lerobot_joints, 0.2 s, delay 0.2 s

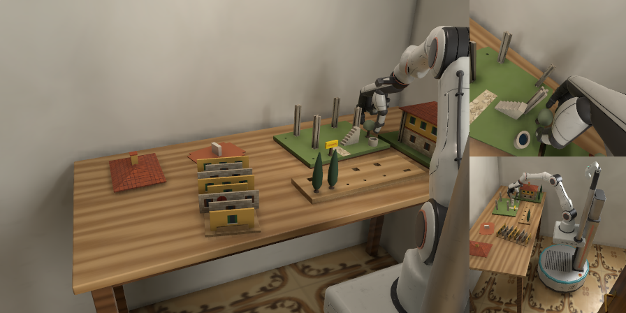R joints 34 33 78 21 46 -66, 718 -331 70, 3 0 -100, 100 -1 3, 35, tips 21 27 177, 21 106 179, 9 62 105, -14 57 92, -31 56 82. Torso joints 374. Base. Camera -329 565 621, 84 -30 -46, -35 -94 -3
{"j1.pos": 34.2, "j2.pos": 33.1, "j3.pos": 78.1, "j4.pos": 20.9, "j5.pos": 46.2, "j6.pos": -66.0, "grip.pos": 26, "thumb_x.pos": 21.0, "thumb_y.pos": 27.4, "thumb_z.pos": 176.8, "index_x.pos": 21.4, "index_y.pos": 105.8, "index_z.pos": 178.5, "middle_x.pos": 8.9, "middle_y.pos": 62.1, "middle_z.pos": 104.7, "ring_x.pos": -13.8, "ring_y.pos": 57.1, "ring_z.pos": 92.1, "little_x.pos": -30.7, "little_y.pos": 56.4, "little_z.pos": 82.0, "t1.pos": 374.2, "forward.pos": 0.0, "left.pos": 0.0, "turn_left.pos": 0.0}

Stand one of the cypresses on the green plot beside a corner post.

{"j1.pos": 34.1, "j2.pos": 31.5, "j3.pos": 76.4, "j4.pos": 17.9, "j5.pos": 49.3, "j6.pos": -64.1, "grip.pos": 26, "thumb_x.pos": 21.0, "thumb_y.pos": 27.0, "thumb_z.pos": 176.8, "index_x.pos": 21.3, "index_y.pos": 105.5, "index_z.pos": 178.5, "middle_x.pos": 8.8, "middle_y.pos": 62.3, "middle_z.pos": 105.1, "ring_x.pos": -13.8, "ring_y.pos": 57.2, "ring_z.pos": 93.5, "little_x.pos": -30.3, "little_y.pos": 55.3, "little_z.pos": 84.8, "t1.pos": 374.2, "forward.pos": 0.0, "left.pos": 0.0, "turn_left.pos": 0.0}
